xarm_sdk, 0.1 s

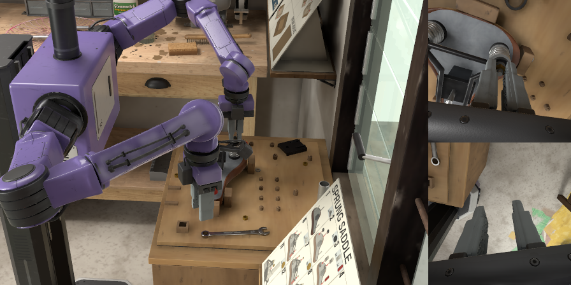R 409 -350 1038, 0 0 -100, 42 -91 0, 34. L 463 125 925, 0 -1 -100, 99 16 0, 12. Base. Camera 490 -1301 1793, -5 85 -53, 100 6 1
right.set_servo_cartesian([408.8, -350.4, 1037.8, 180.0, -0.2, 24.8])
right.set_gripper_position(305)
left.set_servo_cartesian([463.4, 125.1, 925.5, -180.0, 0.3, 98.9])
left.set_gripper_position(108)
base.move(0.0, 0.0, 0.0)

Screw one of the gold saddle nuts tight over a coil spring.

left.set_servo_cartesian([463.7, 125.1, 925.4, -180.0, 0.3, 65.4])
left.set_gripper_position(0)
